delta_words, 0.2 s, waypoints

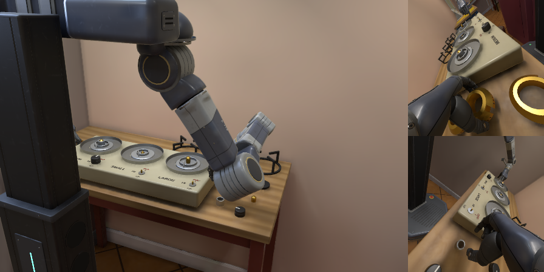R 76 539 953, 0 100 -1, -93 0 36, 25, tips 15 19 124, 15 75 126, 6 44 74, -10 40 66, -21 39 60. L -591 593 1292, 0 100 1, -99 0 15, 74, tips 15 -1 125, 24 -91 125, 6 -91 125, -10 -40 60, -21 -40 55. Base. Camera 637, 1 37 93, 100 -3 0

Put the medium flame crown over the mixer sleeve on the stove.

R right 0 open 1t500500501i500500500m500500500r500500500l500500500 L right 4 up 42 near 2 ccw 5 close 15t501479500i499512500m500511499r500499497l500500498 B500500500
